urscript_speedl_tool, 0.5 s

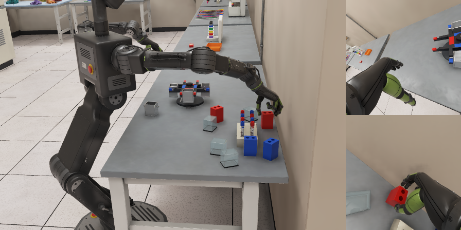R 394 684 1632, -1 100 0, 100 1 -4, 57, tips 15 11 124, 24 83 126, 6 82 126, -10 40 66, -22 39 59. L -140 558 2184, 0 100 0, -84 0 -54, 96, tips 15 12 123, 21 -106 124, 4 -106 125, -13 -107 122, -28 -104 102. Base. Camera 1606, -2 38 92, 100 5 0

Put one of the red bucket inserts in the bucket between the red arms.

speedl(in_tool([0.000, 0.000, 0.004, 0.00, 0.00, 0.00]), a=5) # right
rq_move(144) # right
set_thumb([0.000, 0.005, 0.000]) # right
set_index([0.000, -0.016, 0.000]) # right
set_middle([0.000, -0.013, -0.001]) # right
set_ring([0.000, 0.000, 0.000]) # right
set_little([0.000, 0.000, 0.000]) # right
speedl(in_tool([0.000, 0.000, 0.000, 0.00, 0.00, 0.00]), a=5) # left
rq_move(0) # left
set_thumb([0.000, 0.000, 0.000]) # left
set_index([0.000, 0.000, 0.000]) # left
set_middle([0.000, 0.000, 0.000]) # left
set_ring([0.000, 0.000, 0.000]) # left
set_little([0.000, 0.000, 0.000]) # left
set_base([0.000, 0.000, 0.000])
